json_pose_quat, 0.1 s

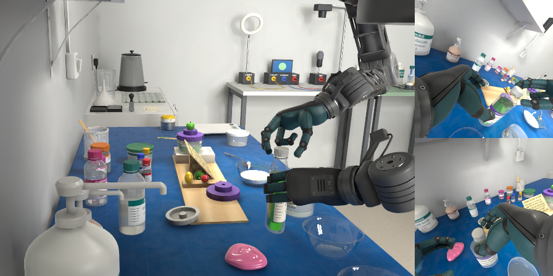R 283 31 181, 41 57 -71, 82 -58 0, 50, tips 15 14 125, 24 79 125, 7 79 125, -10 40 66. L 296 136 140, -2 -90 -44, -100 2 -1, 66, tips 15 -6 125, 21 -87 125, 4 -87 125, -12 -88 122. Base. Camera 584 889 433, -15 -96 -25, -99 14 3
{"right": {"position": [0.283, 0.031, 0.181], "rotation": [0.175, -0.822, -0.425, -0.338], "gripper": 0.050, "thumb": [0.015, 0.014, 0.125], "index": [0.024, 0.079, 0.125], "middle": [0.007, 0.079, 0.125], "ring": [-0.010, 0.040, 0.066]}, "left": {"position": [0.296, 0.136, 0.140], "rotation": [0.376, 0.591, -0.609, 0.372], "gripper": 0.066, "thumb": [0.015, -0.006, 0.125], "index": [0.021, -0.087, 0.125], "middle": [0.004, -0.087, 0.125], "ring": [-0.012, -0.088, 0.122]}, "base": [0.000, 0.000, 0.000]}

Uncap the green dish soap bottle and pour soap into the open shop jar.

{"right": {"position": [0.281, 0.027, 0.191], "index": [0.023, 0.079, 0.125], "middle": [0.007, 0.080, 0.125]}, "left": {"position": [0.296, 0.133, 0.139], "gripper": 0.067, "middle": [0.004, -0.088, 0.125], "ring": [-0.013, -0.088, 0.122]}}
